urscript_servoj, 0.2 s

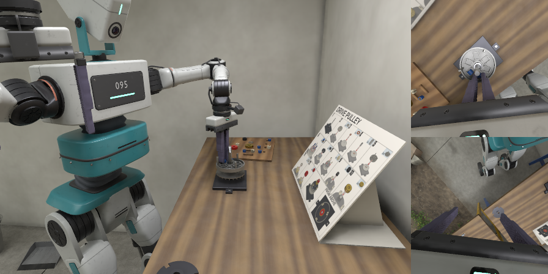R joints 143 70 -105 113 -58 115 -106, 320 -339 1160, 0 1 -100, 44 90 1, 128. L joints 101 60 -108 125 -90 80 51, 365 244 906, 0 0 -100, -22 -98 0, 12. Torso joints 362. Camera 765 -570 1273, -48 83 -30, 87 49 -5
servoj([2.4960, 1.2291, -1.8246, 1.9689, -1.0099, 2.0068, -1.8556]) # right
rq_move(0) # right
servoj([1.7701, 1.0541, -1.8806, 2.1846, -1.5662, 1.4014, 0.8938]) # left
rq_move(231) # left
set_torso([0.362])

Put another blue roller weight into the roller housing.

servoj([1.7675, 1.0550, -1.8818, 2.1850, -1.5696, 1.3989, 0.8945]) # left
rq_move(202) # left
